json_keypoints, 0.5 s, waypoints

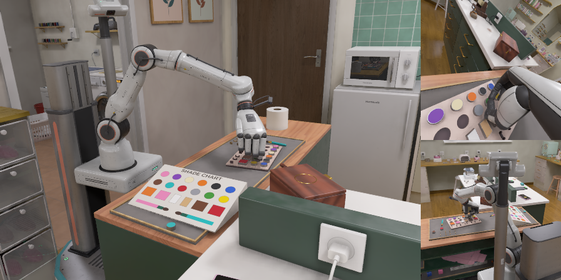R 706 62 24, 0 0 -100, 57 -82 0, 0, tips 24 57 155, 26 75 156, 9 62 106, -14 57 94, -31 56 84. Base. Camera 1099 -1121 535, -42 85 -33, 90 43 -4
{"arm": {"points": [705.3, 62.1, 143.5, 700.0, 70.2, 23.5, 711.3, 53.7, 23.5], "thumb": [24.1, 56.8, 154.8], "index": [26.5, 74.9, 156.4], "middle": [9.1, 61.8, 105.6], "ring": [-14.1, 57.3, 93.8], "little": [-30.5, 55.5, 84.3]}, "base": [0.0, 0.0, 0.000]}

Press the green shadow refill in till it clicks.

{"arm": {"points": [704.3, 61.5, 127.7, 698.7, 69.6, 7.7, 710.0, 53.2, 7.7], "thumb": [25.2, 62.4, 151.3], "index": [27.6, 67.0, 153.1], "middle": [9.3, 61.4, 97.5], "ring": [-14.0, 57.3, 87.1], "little": [-29.0, 57.0, 78.5]}}
